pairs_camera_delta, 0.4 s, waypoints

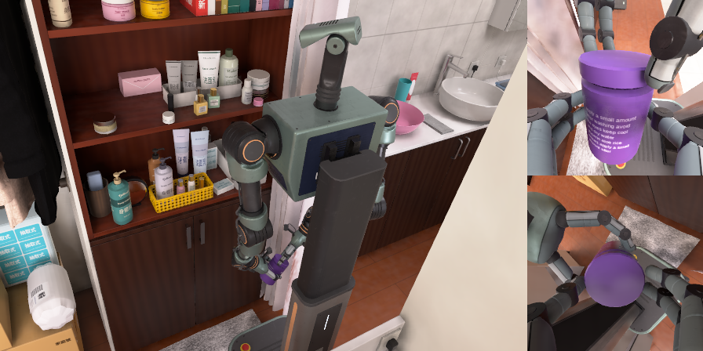R 80 348 1799, -57 78 25, 28 -11 95, 69, tips 0 -44 146, 12 44 147, -12 40 147. L 40 394 1811, 54 36 76, 51 58 -64, 65, tips 0 43 145, 12 -39 147, -12 -40 147. Camera 2120, 8 -79 -61

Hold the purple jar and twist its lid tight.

R: position x=+0 y=+0 z=+0 rotation rx=-6.8 ry=+8.7 rz=+2.7 grip=-17 thumb thumb_x=+0 thumb_y=+27 thumb_z=-5 index index_x=+0 index_y=-22 index_z=-3 middle middle_x=+0 middle_y=-20 middle_z=-4 | L: position x=+0 y=+0 z=-1 rotation rx=+0.0 ry=+0.1 rz=+0.0 grip=-14 thumb thumb_x=+0 thumb_y=-26 thumb_z=-6 index index_x=+0 index_y=+23 index_z=-4 middle middle_x=+0 middle_y=+22 middle_z=-4
